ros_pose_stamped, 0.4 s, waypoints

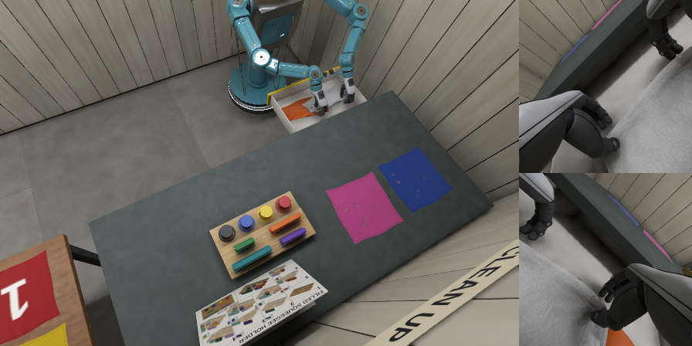R 689 -15 717, -1 0 -100, 100 0 -1, 27, tips 15 26 125, 21 68 125, 4 68 125. L 684 171 708, 0 0 -100, -100 1 0, 28, tips 15 -26 124, 21 -68 125, 4 -68 125. Base. Camera 1366 -852 2016, -34 25 -91, 48 87 6
right_pose: {position: {x: 0.6887, y: -0.0149, z: 0.7165}, orientation: {x: -0.708, y: -0.706, z: 0.001, w: 0.003}}
right_gripper: {position: 0.0271}
right_thumb: {thumb_x: 0.0148, thumb_y: 0.0257, thumb_z: 0.1246}
right_index: {index_x: 0.0215, index_y: 0.0676, index_z: 0.1252}
right_middle: {middle_x: 0.0040, middle_y: 0.0680, middle_z: 0.1255}
left_pose: {position: {x: 0.6841, y: 0.1711, z: 0.7082}, orientation: {x: 0.703, y: -0.711, z: -0.001, w: 0.002}}
left_gripper: {position: 0.0275}
left_thumb: {thumb_x: 0.0153, thumb_y: -0.0256, thumb_z: 0.1241}
left_index: {index_x: 0.0214, index_y: -0.0681, index_z: 0.1252}
left_middle: {middle_x: 0.0040, middle_y: -0.0682, middle_z: 0.1253}
base: {forward: 0.0000, left: 0.0000, turn_left: 0.000}

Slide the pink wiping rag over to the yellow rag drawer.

right_pose: {position: {x: 0.7060, y: -0.0152, z: 0.7217}, orientation: {x: -0.708, y: -0.706, z: 0.001, w: 0.003}}
right_gripper: {position: 0.0366}
right_thumb: {thumb_x: 0.0147, thumb_y: 0.0200, thumb_z: 0.1246}
right_index: {index_x: 0.0215, index_y: 0.0728, index_z: 0.1252}
right_middle: {middle_x: 0.0040, middle_y: 0.0729, middle_z: 0.1255}
left_pose: {position: {x: 0.6954, y: 0.1708, z: 0.7138}, orientation: {x: 0.703, y: -0.711, z: 0.000, w: 0.001}}
left_gripper: {position: 0.0368}
left_thumb: {thumb_x: 0.0149, thumb_y: -0.0198, thumb_z: 0.1240}
left_index: {index_x: 0.0214, index_y: -0.0730, index_z: 0.1252}
left_middle: {middle_x: 0.0039, middle_y: -0.0736, middle_z: 0.1253}
base: {forward: 0.0001, left: 0.0000, turn_left: 0.000}
